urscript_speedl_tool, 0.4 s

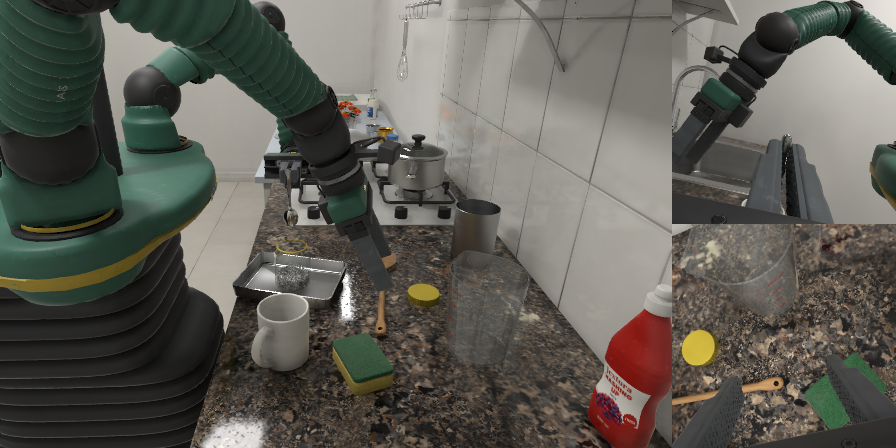R 74 338 603, 42 91 4, -8 8 -99, 76. L -82 252 775, 4 -14 -99, -100 0 -4, 7. Base. Camera 496, 0 41 91, 100 -1 0

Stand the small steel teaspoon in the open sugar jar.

speedl(in_tool([0.000, 0.000, 0.000, 0.00, 0.00, 0.00]), a=5) # right
rq_move(79) # right
speedl(in_tool([-0.027, 0.001, -0.008, 0.00, 0.00, 0.00]), a=5) # left
rq_move(255) # left
set_base([0.000, 0.000, 0.000])
